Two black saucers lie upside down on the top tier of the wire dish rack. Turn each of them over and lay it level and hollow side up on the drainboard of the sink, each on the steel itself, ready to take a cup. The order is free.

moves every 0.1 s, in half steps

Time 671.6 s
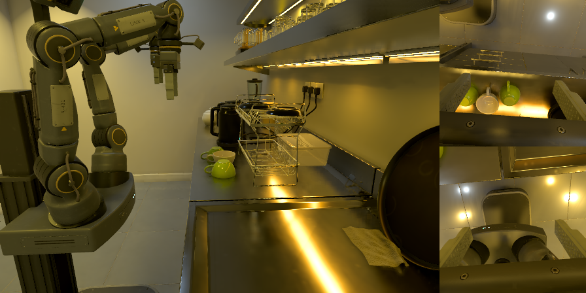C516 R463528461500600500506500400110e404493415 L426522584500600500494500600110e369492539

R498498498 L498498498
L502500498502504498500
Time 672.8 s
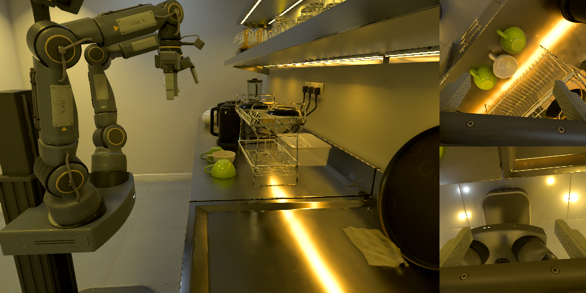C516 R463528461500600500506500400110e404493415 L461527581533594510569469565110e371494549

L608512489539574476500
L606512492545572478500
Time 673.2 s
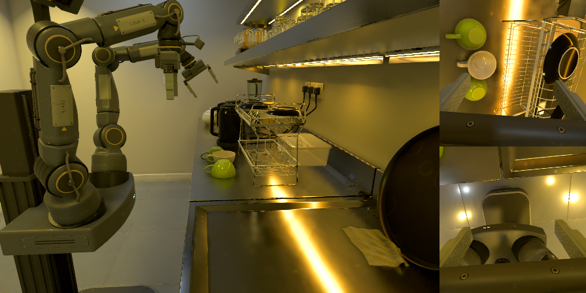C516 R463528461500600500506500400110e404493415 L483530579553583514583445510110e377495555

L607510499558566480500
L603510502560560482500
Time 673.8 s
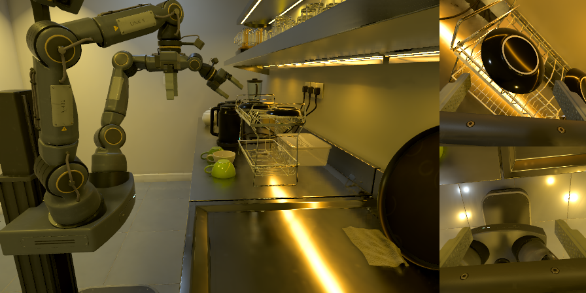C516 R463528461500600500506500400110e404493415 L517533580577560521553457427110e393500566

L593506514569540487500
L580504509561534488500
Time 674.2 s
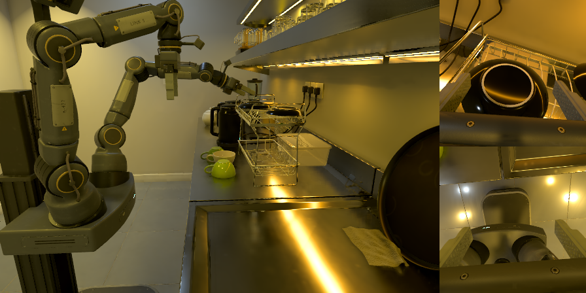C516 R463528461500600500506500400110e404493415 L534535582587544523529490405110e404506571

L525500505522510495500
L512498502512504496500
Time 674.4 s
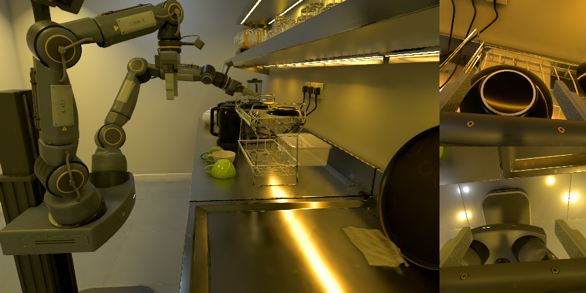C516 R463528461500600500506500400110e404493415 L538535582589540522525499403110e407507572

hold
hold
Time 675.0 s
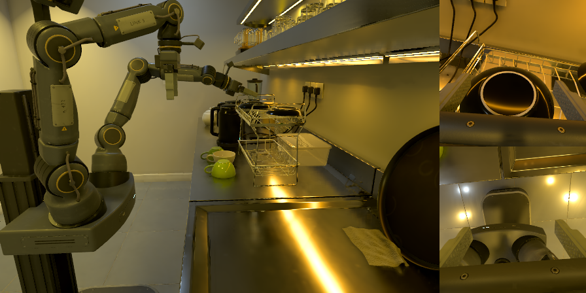C516 R463528461500600500506500400110e404493415 L538535583589539523525500403110e407507572

R498500498500500500460 L505512503
L509524505498500502500
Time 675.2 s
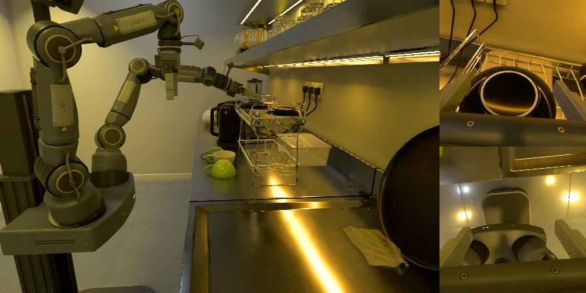C516 R463528461500600500506500400106e404493415 L539537583589539523524500403110e408507572

L513532506
R498498498500500500460 L515530508
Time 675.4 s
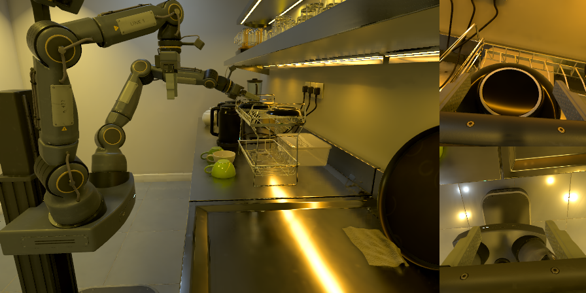C516 R463528461500600500506500400078e404493415 L541541584589540522525500403110e410508573

R498498498500500500460 L513524504
R498498498500500500470 L508514501
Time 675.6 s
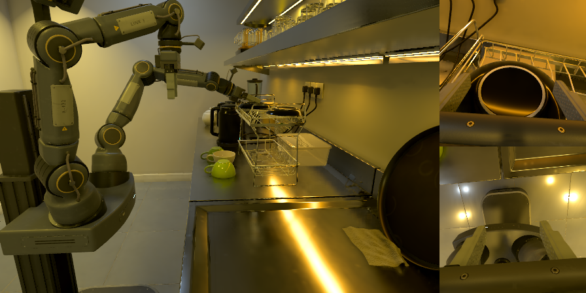C516 R463528461500600500506500400070e404493415 L542543585589540522525500403110e412510573

L504508499
hold
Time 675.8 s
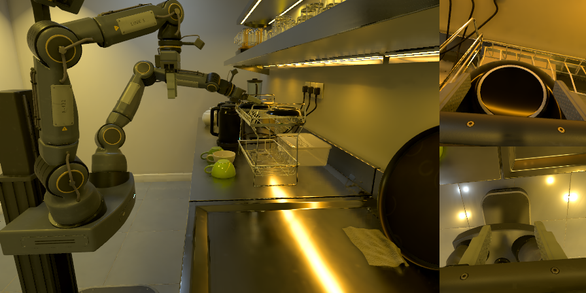C516 R463528461500600500506500400056e404493415 L543544585589540522525500403110e413510573

hold
L498498498
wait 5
R496500499 L497496496
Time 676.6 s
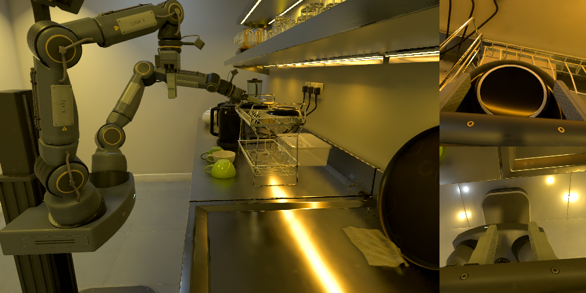C516 R463528461500600500506500400041e404493415 L543544585589540522525500403110e413510573

R495498497 L495496497
R495498497
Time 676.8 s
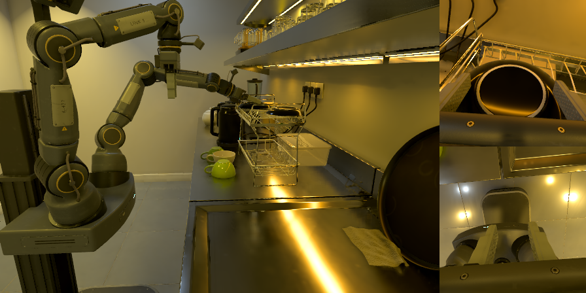C516 R462528461500600500506500400041e404493415 L542544585589540522525500403110e413510573

hold
hold
L498498498500500500460
L498498498500500500460
L498498498500500500460
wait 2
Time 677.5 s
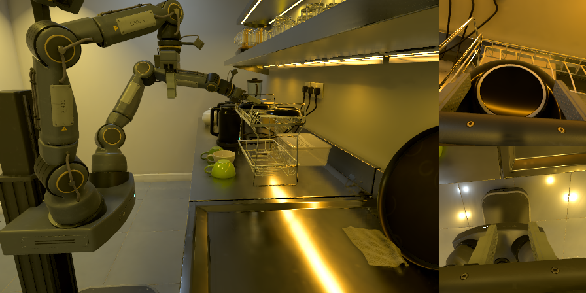C516 R462528461500600500506500400041e404493415 L542544585589540522525500403110e412510573

hold
hold
hold
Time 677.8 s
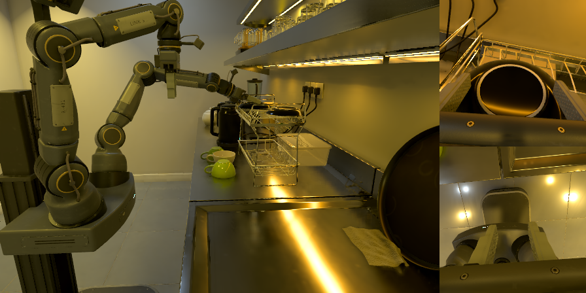C516 R462528461500600500506500400041e404493415 L542544585589540522525500403109e412510573

hold
L498500498498500500460
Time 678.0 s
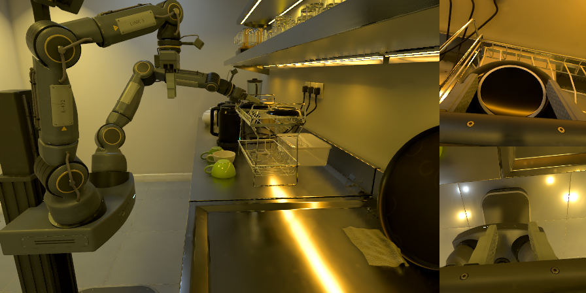C516 R462528461500600500506500400041e404493415 L542544585589540522525500403091e412510573

L500500500498500500490
L500498500500500500490
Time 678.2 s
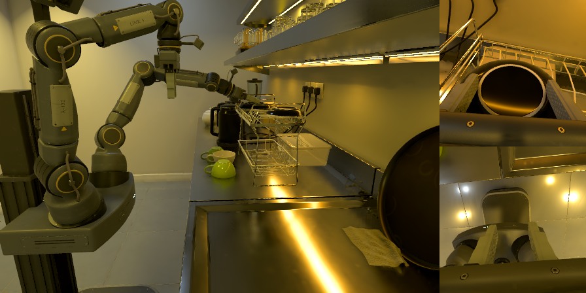C516 R462528461500600500506500400041e404493415 L542544585589540522524500403090e412510573

L498496498500500500490
L496484499
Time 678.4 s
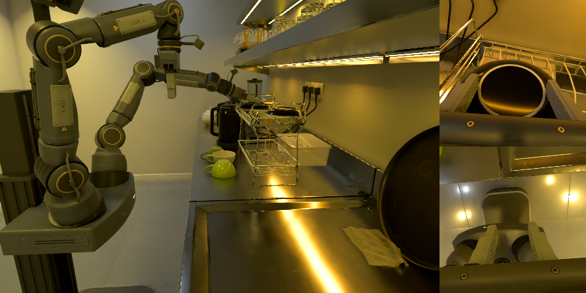C516 R462528461500600500506500400041e404493415 L543544585589540522524500403090e412510573

L494470497498500500500
L486456486496500499500
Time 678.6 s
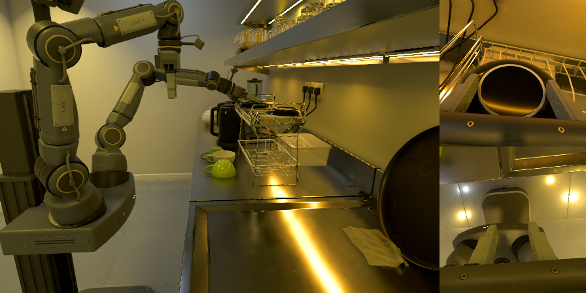C516 R463528461500600500506500400041e404493415 L542541585589541522524499403090e412510573

L472452470492500499500
R500498500504500497500 L454456444484502500500
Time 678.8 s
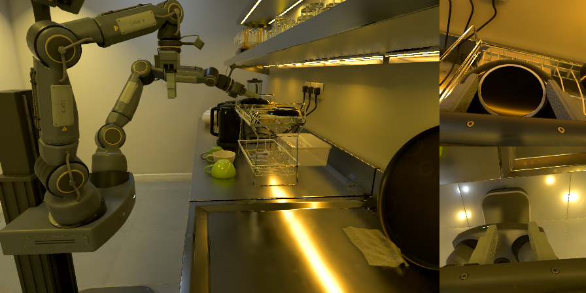C516 R462528461500600500506500400041e404493415 L541538583589541521525497403090e409508572

R504496501506502497500 L438464420472504502500
R514492502511504494500 L426468399462506503500
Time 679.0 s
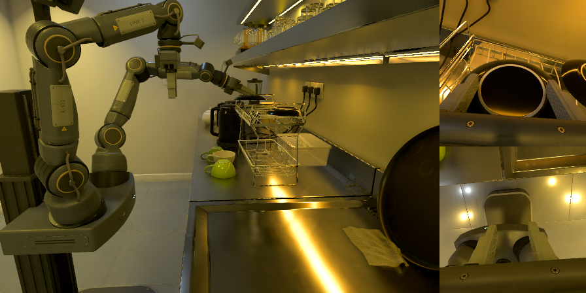C516 R463528461500600501506501400041e404493414 L536534577589543518524491403090e403505571

R525486507517506492500 L422472390454506504500
R534482510525508489500 L421474382448506505500
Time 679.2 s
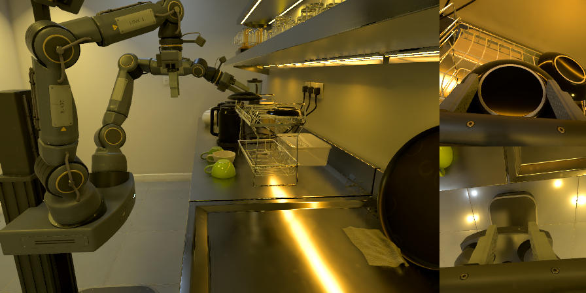C516 R466526462503600507504507400041e404493414 L526531563588547507522473406090e396502568

R538480513529508488500 L423480377447506507500
R540478513531508488500 L426488375446506505500
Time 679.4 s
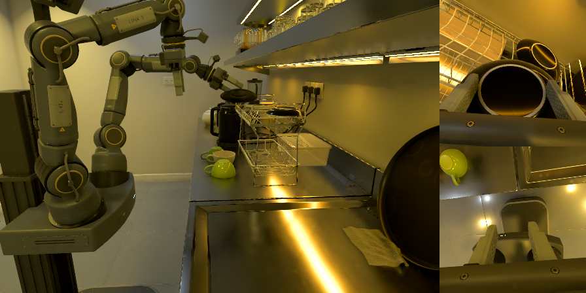C516 R470524463508598517501517401041e404494413 L518529551587549496521456413090e389499565

R542478514528508486500 L430498374446506505500
R540478515528510486500 L438508373446508505500
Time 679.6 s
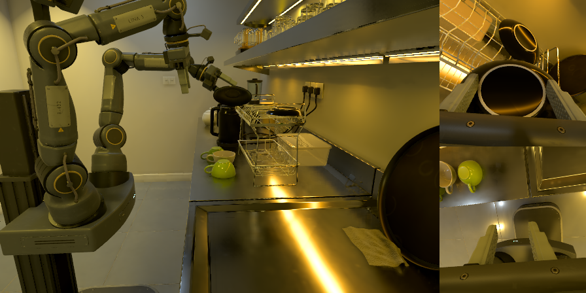C516 R474522465513596526499527404041e404494412 L511529538586549485520441422090e383497561

R542476514530510486500 L442516369444508506500
R542476512530510486500 L456520369444506506500
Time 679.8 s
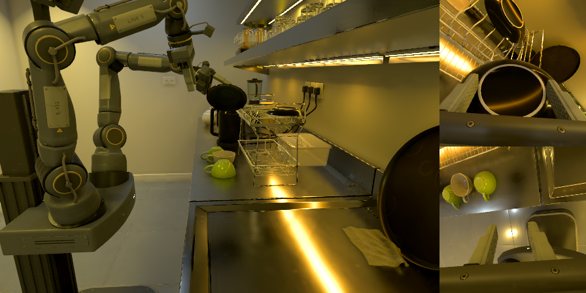C516 R478520466517593534498534406041e404494411 L507530528585547476519430431090e379496557

R542476512530510486500 L469522365444506506500
R538480511527508488500 L481522379450506505500
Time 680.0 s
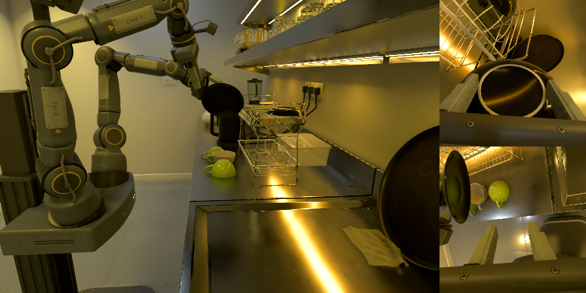C516 R482518468523588543496544410041e403494410 L502532515583543466520418446090e380496558

R530486510519506491500 L493518402460506503500
R522492511515504494500 L499512421468504502500
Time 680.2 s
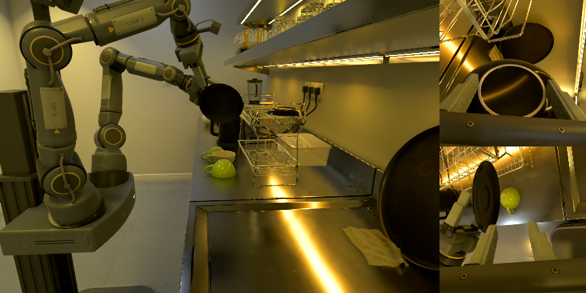C516 R487516469528582551496554416041e403494409 L501535501582537456520410462090e384497560

R518494514513504494500 L500510425470504502500
R521504517513504494500 L496510426472504502500
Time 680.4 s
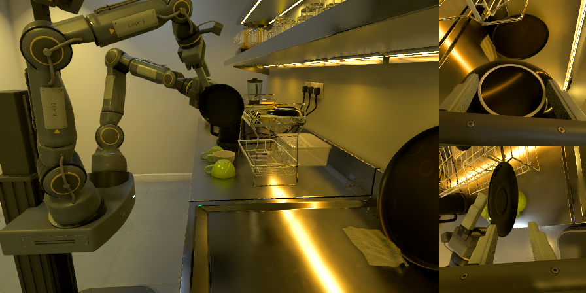C516 R489515470530579554496558418041e404494409 L501536493581533451521406472090e389497561

R523516523511504494500 L497510432474504502500
R522528527 L498506456484502500500
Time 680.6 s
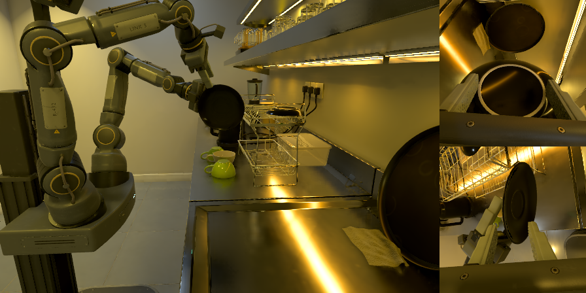C516 R492517473532575557496561421041e404494409 L501538486580528447521404481090e393497559

R516532528502500498500 L497502478492502501500
R509526523
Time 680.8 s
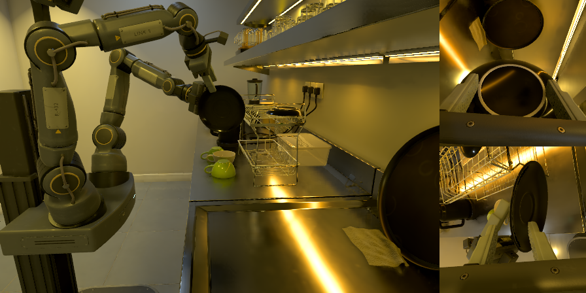C516 R494521476533575557496562422041e406494410 L501538483579527445522404484090e394497558

R504514514
R501506506
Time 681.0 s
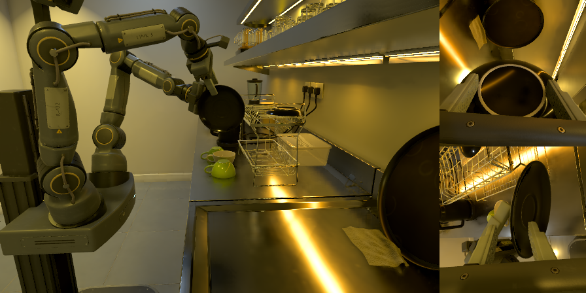C516 R495522477533575558496562422041e406495411 L501538483579527445522404484090e394497558

hold
hold
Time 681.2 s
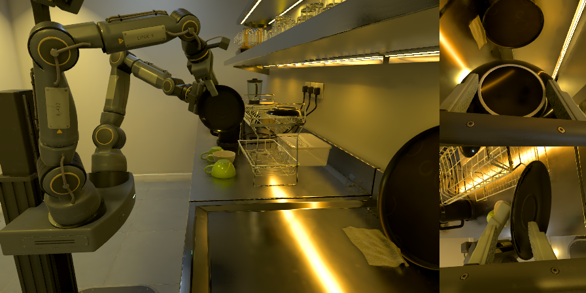C516 R495523477533575558496562422041e406495411 L501538483579527445522404484090e394497558

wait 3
R496498501
hold
hold
R498498500
hold
R498498500500500500460
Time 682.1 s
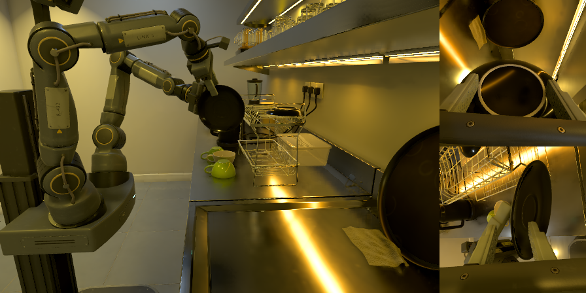C516 R495523478533575558496562422041e406495411 L501538483579527445522404484090e394497558

hold
hold
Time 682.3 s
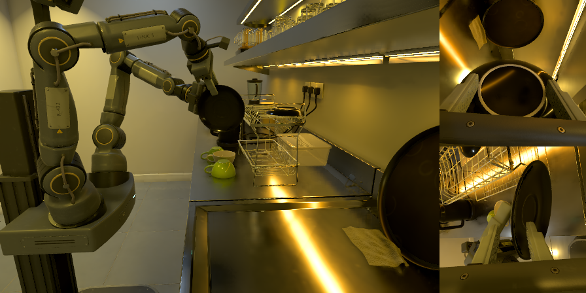C516 R495523478533575558496562422028e406495411 L501538483579527445522404484090e394497558

hold
hold
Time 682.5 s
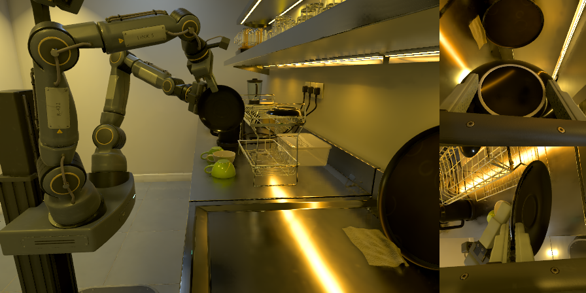C516 R495523478533575558496562422005e406495411 L501538483579527445522404484090e394497558

hold
hold
L498498498
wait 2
